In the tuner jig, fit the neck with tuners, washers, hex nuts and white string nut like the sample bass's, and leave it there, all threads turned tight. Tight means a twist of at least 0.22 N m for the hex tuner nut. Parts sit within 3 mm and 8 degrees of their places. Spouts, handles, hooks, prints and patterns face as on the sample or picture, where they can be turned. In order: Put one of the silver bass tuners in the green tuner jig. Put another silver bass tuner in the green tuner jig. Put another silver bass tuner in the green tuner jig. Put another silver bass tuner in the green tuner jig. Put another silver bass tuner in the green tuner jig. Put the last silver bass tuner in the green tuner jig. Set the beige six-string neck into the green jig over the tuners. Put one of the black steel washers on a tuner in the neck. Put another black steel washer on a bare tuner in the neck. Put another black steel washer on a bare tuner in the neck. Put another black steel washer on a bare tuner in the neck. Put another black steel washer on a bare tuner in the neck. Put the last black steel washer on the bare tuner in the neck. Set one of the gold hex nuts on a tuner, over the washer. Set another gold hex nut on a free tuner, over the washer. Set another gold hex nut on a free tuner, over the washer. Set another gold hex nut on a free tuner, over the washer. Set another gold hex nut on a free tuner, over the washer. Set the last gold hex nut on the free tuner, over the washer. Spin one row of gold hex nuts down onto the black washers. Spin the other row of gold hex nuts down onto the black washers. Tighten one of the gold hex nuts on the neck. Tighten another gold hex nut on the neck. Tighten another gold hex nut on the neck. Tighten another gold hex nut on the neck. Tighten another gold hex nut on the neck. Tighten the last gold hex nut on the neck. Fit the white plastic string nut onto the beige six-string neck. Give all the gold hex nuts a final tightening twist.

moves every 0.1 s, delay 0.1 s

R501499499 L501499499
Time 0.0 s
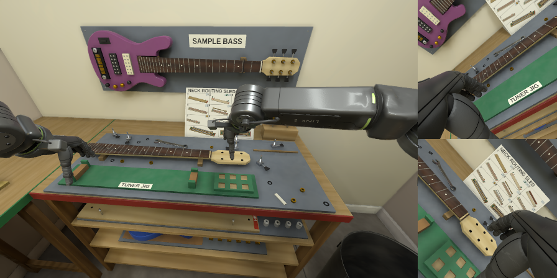C534 R516578357500600500492500600081t513490603i518589604m503590605r489590602l476588586e587528300 L417575329500600500508500400081t513510603i518411604m503410605r489410602l476412586e383518240 E496534

B501502498
B503508492
B506517483
B510527474
B513535466
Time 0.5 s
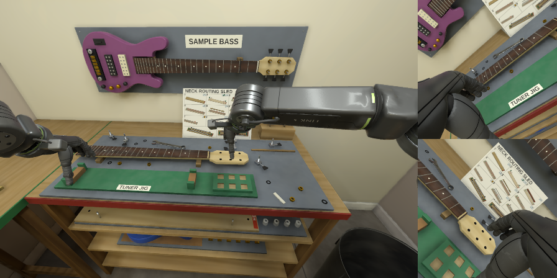C534 R516578357500600500492500600081t513490603i518589604m503590605r489590602l476588586e586528301 L417574330500600500508500400081t513510603i518411604m503410605r489410602l476412586e383518239 E496534

B516542459
B519549452
B521554446
R500500499 B523559441
B525562438
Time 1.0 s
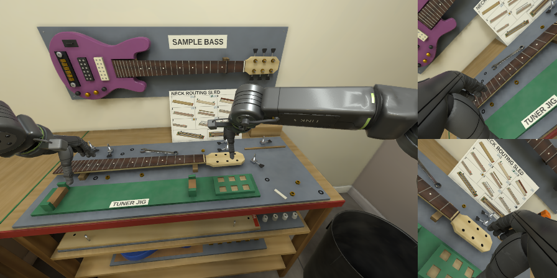C534 R516578357500600500492500600081t513490603i518589604m503590605r489590602l476588586e588528301 L417575330500600500508500400081t513510603i518411604m503410605r489410602l476412586e386517238 E496534

B526564436
B527565435
B527565435
B526564436
B524561439
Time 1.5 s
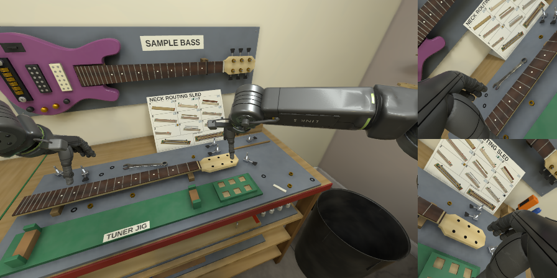C534 R517578357500600500492500600081t513490603i518589604m503590605r489590602l476588586e589528301 L418575330500600500508500400081t513510603i518411604m503410605r489410602l476412586e387517237 E496534

B523558443
B521553448
B519547453
B515540460
B512533467
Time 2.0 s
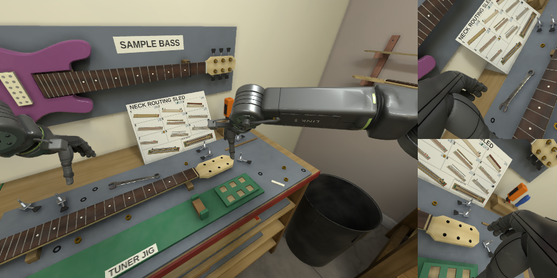C534 R517578357500600500492500600081t513490603i518589604m503590605r489590602l476588586e589528300 L418575329500600500508500400081t513510603i518411604m503410605r489410602l476412586e386517238 E496534

B509525476
B506516484
hold
hold
hold
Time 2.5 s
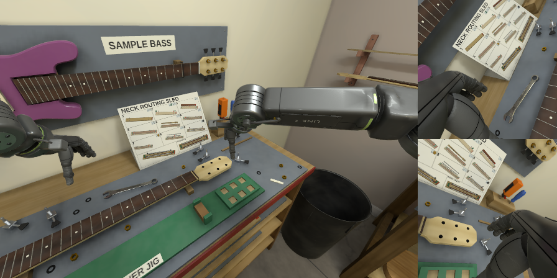C535 R517578356500600500492500600081t513490603i518589604m503590605r489590602l476588586e589528299 L418575329500600500508500400081t513510603i518411604m503410605r489410602l476412586e385517240 E496534

hold
hold
hold
hold
hold
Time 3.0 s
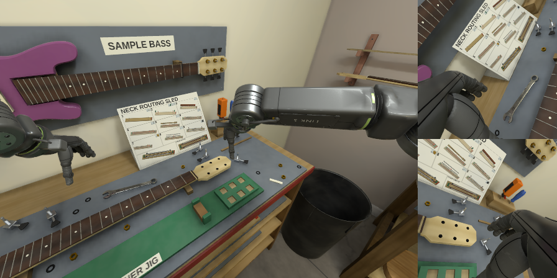C534 R517578357500600500492500600081t513490603i518589604m503590605r489590602l476588586e587528300 L417575329500600500508500400081t513510603i518411604m503410605r489410602l476412586e384518240 E496534

hold
hold
Lr500501500
Li501500500r500515501l500505502
Li502500500m501500500r500540492l503528506
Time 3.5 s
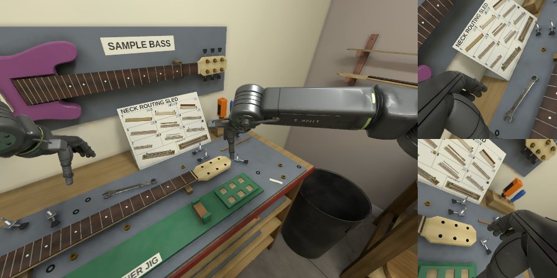C534 R516578357500600500492500600081t513490603i518589604m503590605r489590602l476588586e587528300 L417575329500600500508500400081t513510603i518411604m503410605r489411602l476412586e383518240 E496534

Lm502500500r502552467l506550491
Lr502537454l506547467
Ll502525462
Ll501504475
Ll501499492
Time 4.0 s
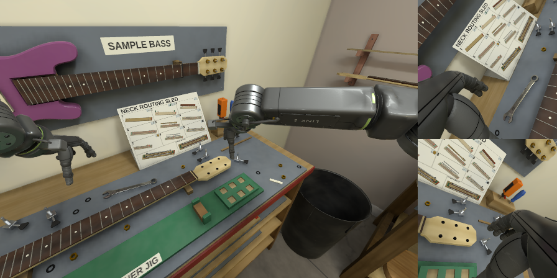C534 R516578357500600500492500600081t513490603i518589604m503590605r489590602l476588586e587528300 L417575329500600500508500400081t513510603i520411604m505410605r491467558l482469556e383518240 E496534

R501500499 L500500499t500498501i500505501m500502500r500500499l500499496
R507502496500497500500 L495505496500503500500t500493501i500510501m500508500l500499498
R515506492500493500500 L488512493500507500500t500489501i500514501m500512500
R530513485500486500500 L475525487500513500500t500487500i500512500m500512500
R543519479500480500500 L462537482500520500500t500488500i500511500m500512500
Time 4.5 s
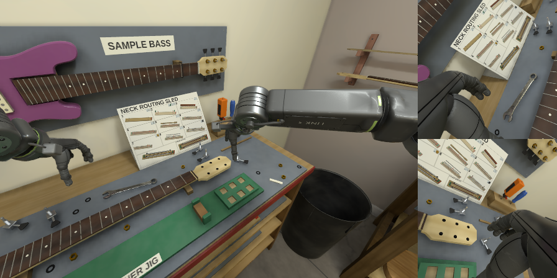C534 R519580355500600500488500599081t513490603i518589604m503590605r489590602l476588586e589529299 L415577328500600500503500400067t513502605i520424606m505420605r491467556l482467550e382520239 E496534

R554524474500475500500 L451548481500525500500t500488500i500511500m500512500e471583471
R560526471500472500500 L446554483500528500500t500492500i500504500m500511500e480574474
R561527471500471500500 L442555492500528501500t500494500i500504500m500505500e489561486
R560526473500472501500 L439552502501527501500t500496500m500503500
R549522478500477501500 L435549511500525502500t500492499i500506499m500504499r500499499l501500499
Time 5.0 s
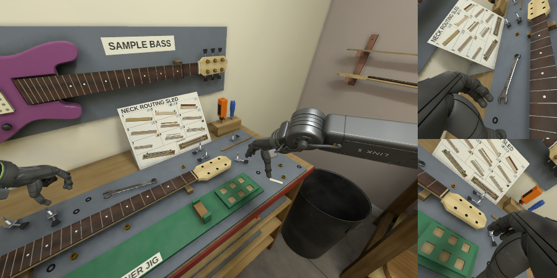C534 R541589346500600500453500588081t513490603i518589604m503590605r489590602l476588586e612540284 L394597323501600500469500405040t513487604i520435606m505435605r491467556l482467550e372547229 E496534

R536516484500483500500 L433547517500524501500t499500500i500501500m500501500l501500500
R520509490 L434547519500522501500t500501500e515577547
L440545519500521500500t500502500e518548555
L459536514500516501500e514522545
L478525507e508508528
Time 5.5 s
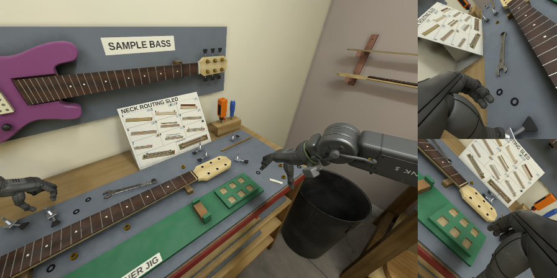C534 R553595341500600501437500578081t513490603i518589604m503590605r489590602l476588586e622548271 L368616330501600500440501420036t513485604i520437606m505436605r491466555l482467550e375577241 E496534

L491513501e503502512
L497505498
L499501498
hold
hold
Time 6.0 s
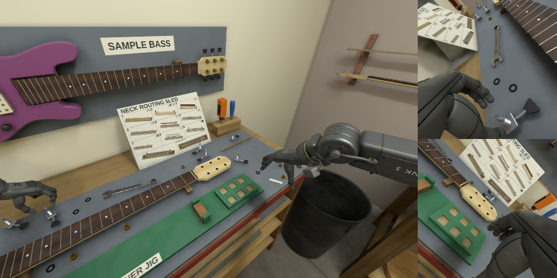C534 R553595340500600500438500578081t513490603i518589604m503590605r489590602l476588586e622548271 L364621332500600500436500423036t513485604i520437606m505436605r491466555l482467550e377579248 E496534

hold
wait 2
R502499498 L501498497
L501498497
R501499498
hold
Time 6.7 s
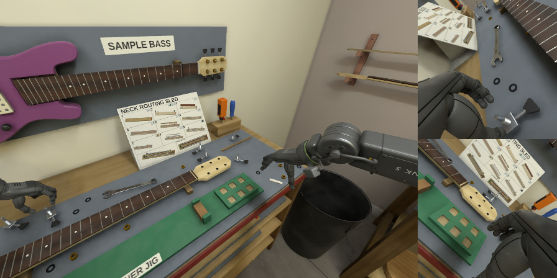C534 R553595340500600500438500578081t513490603i518589604m503590605r489590602l476588586e622548271 L364621331500600500436500423036t513485604i520437606m505436605r491466555l482467550e377578247 E496534

hold
hold
L501504500
L502510501e501502505
L502519501499500499500e503503505
L502524501e504505505
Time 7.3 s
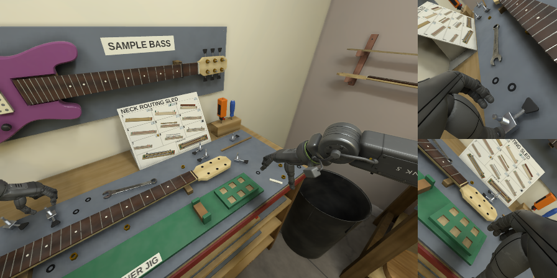C534 R553595340500600500438500578081t513490603i518589604m503590605r489590602l476588586e622548271 L364623332500600500436500423036t513485604i520437606m505436605r491466555l482467550e377579248 E496534

L501525500
L501522499
L501517499
L501511499
hold
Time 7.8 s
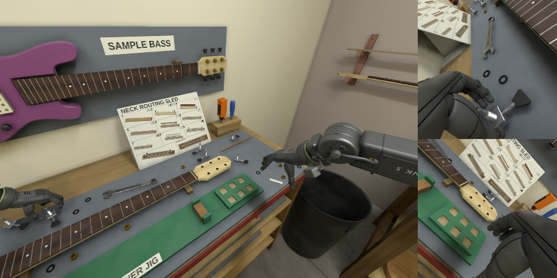C534 R553595340500600500438500578081t513490603i518589604m503590605r489590602l476588586e622548270 L365632332501600499436500423036t513485604i520437606m505436605r491466555l482467550e378581249 E496534

L501502499
hold
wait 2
L500500499t500495501i500506500m500505500
hold
Lt500495500i500506500m500505500
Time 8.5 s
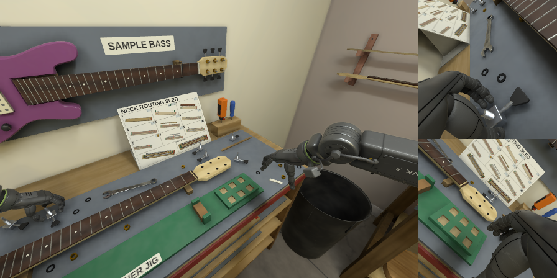C534 R553595340500600500438500578081t513490603i518589604m503590605r489590602l476588586e622548271 L365633332501600499436500423034t513484604i520438606m505437605r491466555l482467550e379582250 E496534

Lt500494500i500506500m500505500
Lt500494500i500506500m500505500
Lt500500499i500501500m500505500
Lt501494499i500504499m500502499
Lt501485496i499507498m500505498r500500498l500500498
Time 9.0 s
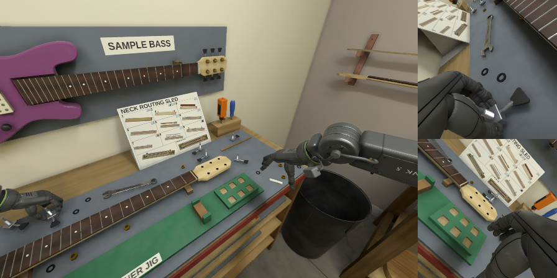C534 R553595340500600500438500578081t513490603i518589604m503590605r489590602l476588586e622548271 L364633332501600499436500423023t512480605i520445606m505444606r491466555l482467550e379582250 E496534

Lt502477493i499511496m500507496
Lt502478492m499509496r500500498
L501498498t502478493i498512496m499510496r500500498l501500498
L501495498i498513496r500500498
L501490499r500500498l501500498
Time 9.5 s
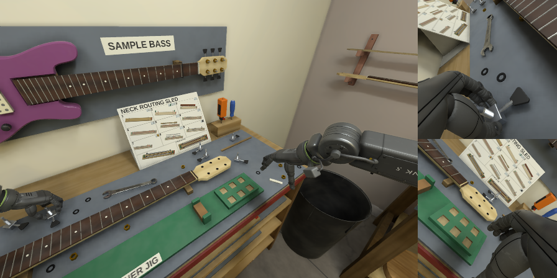C534 R553595340500600500438500578081t513490603i518589604m503590605r489590602l476588586e622548270 L364633332501600499436500423020t512478604i520445606m505445605r491466553l482467548e379582250 E496534

L501482499t503478493r500500498l500500498
L503469499
L508458499r500500498l500500498
L528460501500502499500
L550469503500503497500
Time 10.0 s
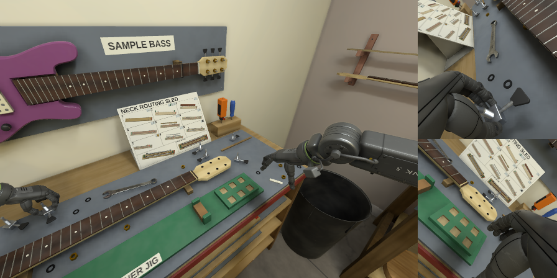C534 R553595340500600500438500578081t513490603i518589604m503590605r489590602l476588586e622548270 L365625332500600499436500423020t512478604i521446606m505445605r492466550l482467545e377579248 E496534

L570482504500504496500r500499498l500499499
L579490505500504495500e499500496
L584496505500504494500
L585498505500504494500
L585498505501504494500
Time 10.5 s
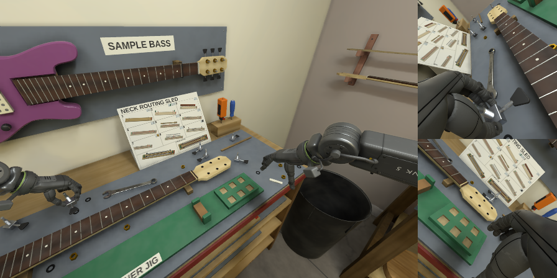C534 R553595340500600500438500578081t513490603i518589604m503590605r489590602l476588586e622548271 L390617334504600499433502426020t512478604i521446606m505445605r492466548l482466543e376577245 E496534

L585498505501504494500
L585498506501504494500
L586498506500504494500
L585497506500504494500
L585497506500504494500
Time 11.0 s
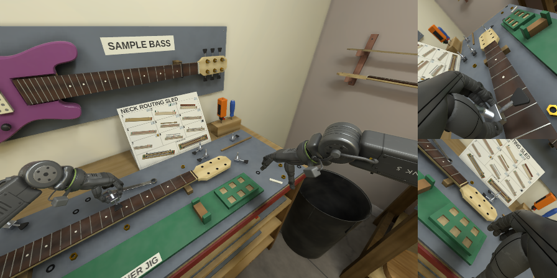C534 R553595340500600500438500578081t513490603i518589604m503590605r489590602l476588586e622548271 L425616337512599499429508430020t512478604i521446606m505445605r492466548l482466543e380584252 E496534

L584497506500504495500
L584497506500504495500
L584497505500504495500
L584497505500504495500
L584497505500504495500e545514539
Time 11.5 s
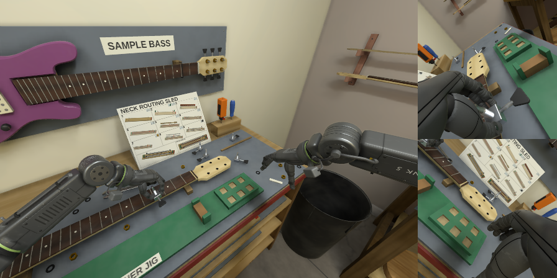C534 R553595340500600500438500578081t513490603i518589604m503590605r489590602l476588586e622548270 L459616340518598497426512434020t512478604i521446606m505445605r492466548l482466543e392593267 E496534

L584498505500504494500
L583498506500504494500
L583498506500504495500
L583498506500504495500
L581499505500504495500t504478493i497513496r500499499l500499499
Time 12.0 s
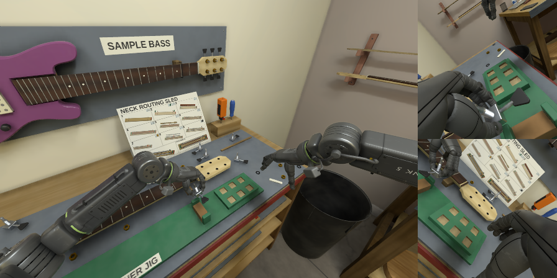C534 R553595340500600500438500578081t513490603i518589604m503590605r489590602l476588586e622548270 L494615343525597495423517438020t512478604i521446606m505445605r492466548l482466543e412598283 E496534

L569507504500503495500
L552516503501503496500
L530520501
L513520500
hold
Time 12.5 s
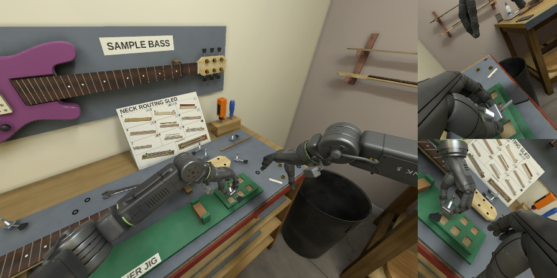C535 R552595340500600500438500578081t513490603i518589604m503590605r489590602l476588586e621548270 L520619345530595494421521442020t514478605i519446606m505446605r492465547l482465542e432601290 E496534

L499506499
hold
hold
Lt501477493m500508497r500499500
hold
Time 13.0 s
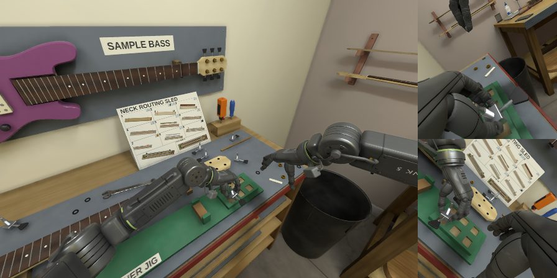C534 R552595340500600500438500578081t513490603i518589604m503590605r489590602l476588586e621548270 L521622345531595494421522442020t514478605i519446606m505446605r492465547l482465542e433602289 E496534

hold
hold
L497500499
hold
hold
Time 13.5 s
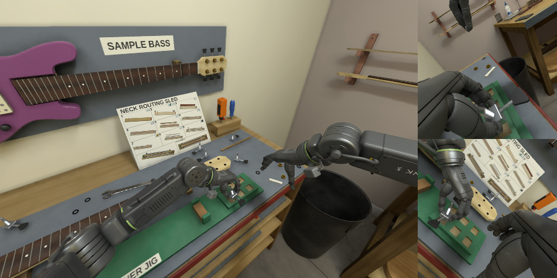C534 R552595340500600500438500578081t513490603i518589604m503590605r489590602l476588586e621548270 L521622345531595494421522442020t513478605i519446606m505445605r492464547l482465542e433602289 E496534

hold
hold
L499505500498500499500
L498510501497500499500
L498512502497500499500
L498510501
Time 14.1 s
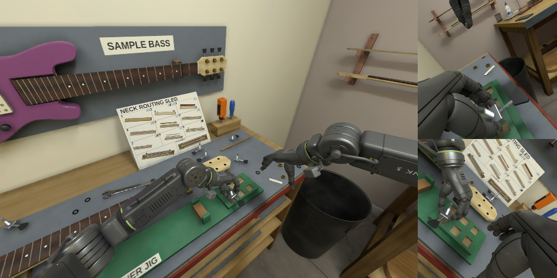C534 R552595340500600500438500578081t513490603i518589604m503590605r489590602l476588586e621548270 L521624345531595493422521442020t513478605i519446606m505445605r492464547l482465542e433603289 E496534

L497506500
hold
L496500499500500501500
L497500499501500504500
L499500499502500510500
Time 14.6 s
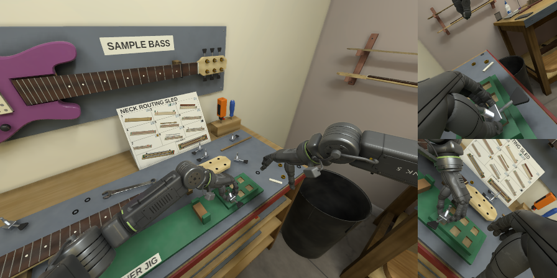C534 R552595340500600500438500578081t513490603i518589604m503590605r489590602l476588586e621548270 L520627346531595491422521441020t513478605i519446606m505445605r492464547l482465542e433603288 E496534

L502501498503500517500
L504502498503500521500t501478492
L505503498504500521500
L504502498503500516500
L503501499502500510500
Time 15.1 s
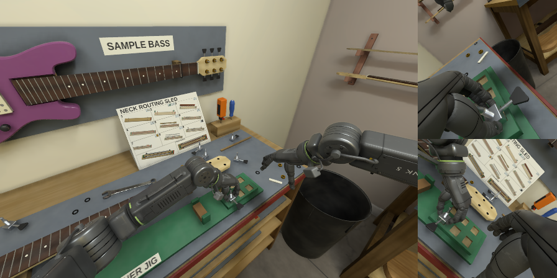C534 R552595340500600500438500578081t513490603i518589604m503590605r489590602l476588586e621548270 L520628346511599494419505442020t513477605i519445606m505445605r492464547l482465542e437599292 E496534

hold
hold
hold
hold
hold
L499500498t500489497i500507498m500505498
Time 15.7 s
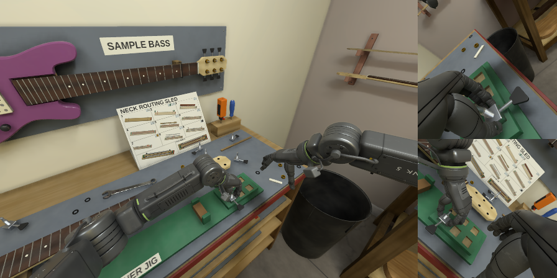C534 R552595340500600500438500578081t513490603i518589604m503590605r489590602l476588586e621548270 L521628346502600496419499442020t513478605i519445606m505445605r492464547l482465542e440597294 E496534

Lt500499500i500500501m500501500
Lt500501500i500499500m500499500
L499499499t500501500i499498500m500498500
L499495499t500501500i500497500m500497500e499493504
L499489499t500502500i500497500m500497500e497488507
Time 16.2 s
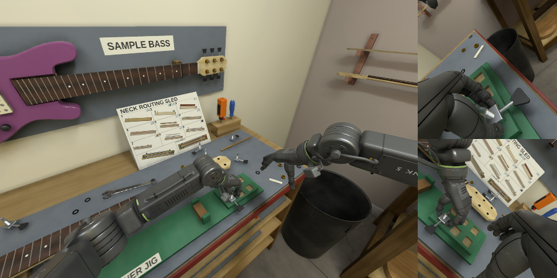C534 R552595340500600500438500578081t513490603i518589604m503590605r489590602l476588586e621548270 L521628346502600496419499442024t512480605i519444606m505443605r492464547l482465542e439597294 E496534

L499479499t500504500i500494499m500495500r500501503l500501503e495480510
L499472499t500503500m500497500e494475512
L499472499i501497500r500502506l501502505e494474512
L499477499i501500500l500500503e496478510
L499485498r500500503l500500502
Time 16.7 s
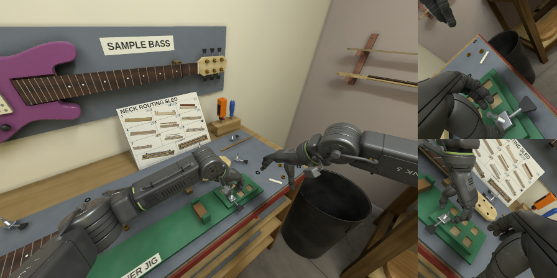C534 R552595340500600500438500578081t513490603i518589604m503590605r489590602l476588586e621548270 L521620346502600496419499442033t512483605i520437606m505439605r492466552l482467547e437589298 E496534

L499492499r500500502l500500501
Lt500499500l500500501
Lr500500502l500500501
Ll501501502
hold
L499496498
L498489498
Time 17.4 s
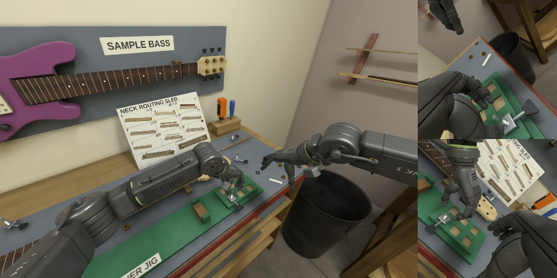C534 R552595340500600500438500578081t513490603i518589604m503590605r489590602l476588586e621548270 L521617346502600496419499442032t512483605i520438606m505439605r492466556l482467550e436586299 E496534

L485483497501498500500e484484503
L463478495501495500500e464481499
L441477492501492501500e445483491
L426477490501490500500e437488483
L420477489501489501500e434485477
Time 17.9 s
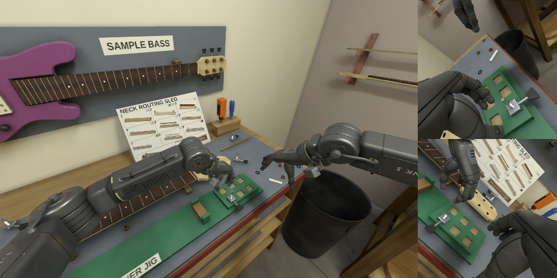C535 R552595340500600500438500578081t513490603i518589604m503590605r489590602l476588586e621548270 L509610344502600497422500437032t512483605i520438606m505439605r492466556l482467550e427581298 E496534

L418477489501489501500e433478472
L418477489500489501500e436476467
L418477489500489501500
L418477489500489501500
L420477489501489502500
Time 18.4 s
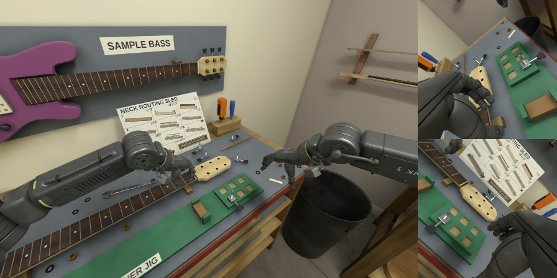C534 R553595340500600500438500578081t513490603i518589604m503590605r489590602l476588586e622548270 L477601340501600499433501426032t512483605i520438606m505439605r492466556l482467550e400574287 E496534

L430481490500490502500
L446485492500493501500
L466490494500496501500
L482495497
L493498498500499501500
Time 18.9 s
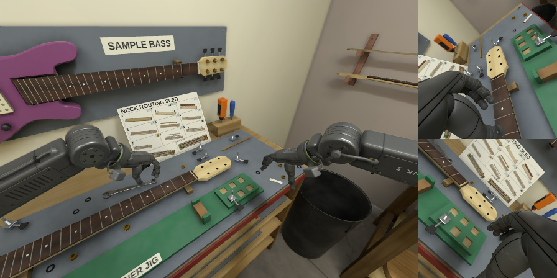C534 R553595340500600500438500578081t513490603i518589604m503590605r489590602l476588586e622548271 L454595337500600500441500419032t512483605i520438606m505439605r492466556l482467550e385569271 E496534

hold
hold
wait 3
L501500499
hold
hold
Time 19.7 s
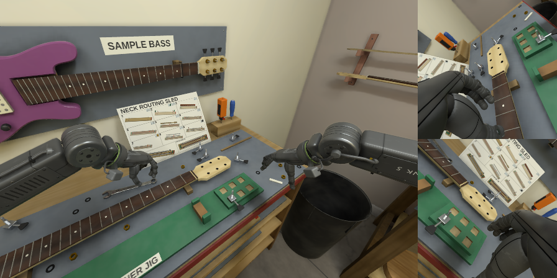C534 R553595340500600500438500578081t513490603i518589604m503590605r489590602l476588586e622548270 L453595337500600500442500419032t512483605i520438606m505439605r492466556l482467550e384568270 E496534

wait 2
R498499498499500502500
R493498495496503507500
R485496492492507515500
R475492488487511523500e500499500
R467487486481516532500
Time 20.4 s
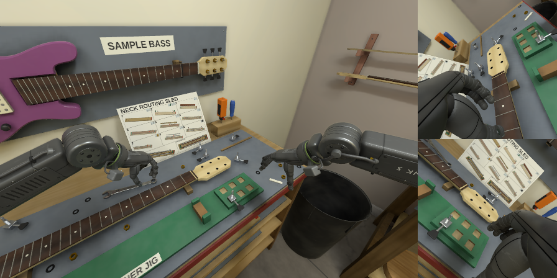C534 R551594339494600497440499580081t513490603i518589604m503590605r489590602l476588586e622548270 L453595337500600500442500419032t512483605i520438606m505439605r492466556l482467550e384568270 E496534

R460480484475521540500
R457471486467527548500e501504499
R458461490460532555500e501504498
R463451498451536561500e502504497
R473444508443540566500e502504496
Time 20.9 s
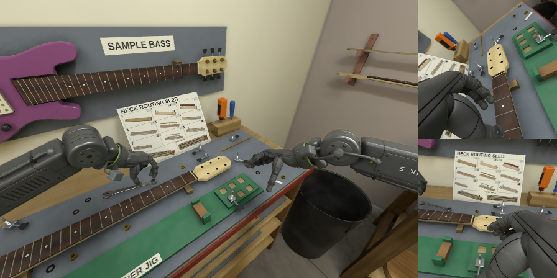C534 R533585333438574474467505594081t513490603i518589604m503590605r489590602l476588586e622549270 L453595337500600500442500419032t512483605i520438606m505439605r492466556l482467550e384569270 E496534

R487442521435543570500
R504448533428545573500
R522461544422546575500
R539480550418547577500 L500499499
R552504550415549578500
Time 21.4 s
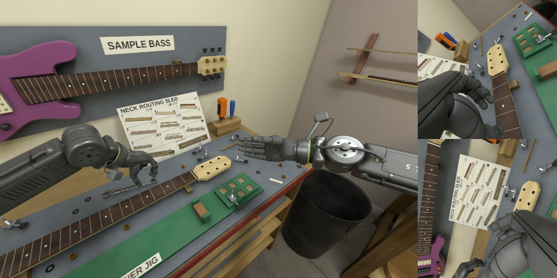C534 R527560343404472508485569571081t513490603i518589604m503590605r489590602l476588586e623551268 L453594337500600500442500419032t512483605i520438606m505439605r492466556l482467550e385568270 E496534

R560530542414550578500
R562552529415552577500
R560566513418554576500
R555567498423556575500
R547558487429557572500
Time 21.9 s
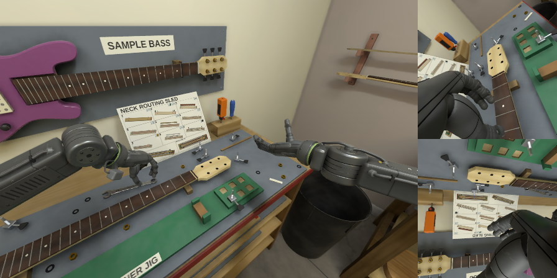C534 R553571363491479597423563507081t513490603i518589604m503590605r489590602l476588586e625553265 L453594337500600500442500419032t512483605i520438606m505439605r492466556l482467550e384568271 E496534

R537544479437557567500
R525531473444555561500
R515520470451551554500
R507512470457546547500
R501506471463540540500
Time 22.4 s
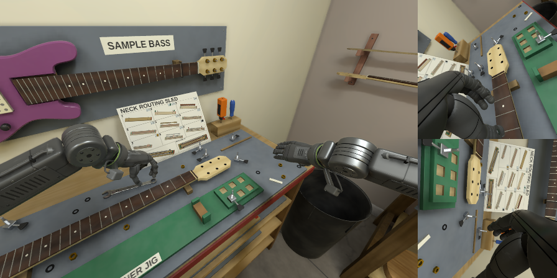C534 R570593354532577556414498551081t513490603i518589604m503590605r489590602l476588586e625554263 L453594337500600500442500419032t512483605i520438606m505439605r492466556l482467550e384568270 E496534

R498502474468534532500
R496499479474527525500
R496498484481520518500
R497498489488512511500
hold
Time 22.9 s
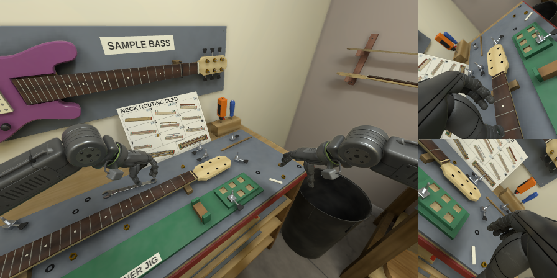C534 R569595343504600505449498586081t513490603i518589604m503590605r489590602l476588586e626554262 L453594337500600500442500419032t512483605i520438606m505439605r492466556l482467550e384568271 E496534

hold
hold
R499499499500500500500
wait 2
L491501498500499500500t500502500i500498500m500498500
L480503496500497500500
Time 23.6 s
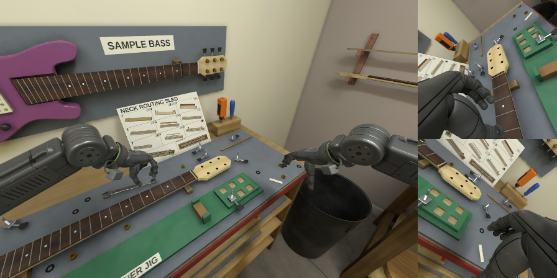C534 R568595341500600500454500589081t513490603i518589604m503590605r489590602l476588586e626554262 L453594337500600500442500419032t512483605i520438606m505439605r492466556l482467550e384568271 E496534

L461507494500495500500e483495472
L445510491500493500500e478493460
L432513490500491500500e475490450
L426515489500490500500
L424515489500489500500
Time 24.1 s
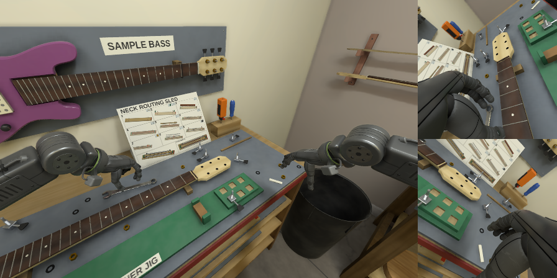C534 R568595341500600500454500589081t513490603i518589604m503590605r489590602l476588586e626554262 L437598335500600500448500415035t512484605i520436606m505437605r492466556l482467550e378567259 E496534

L423515489500489500500
L423514489500489500500
L423514489500490500500
L423514489500490501500
L423515489500490501500
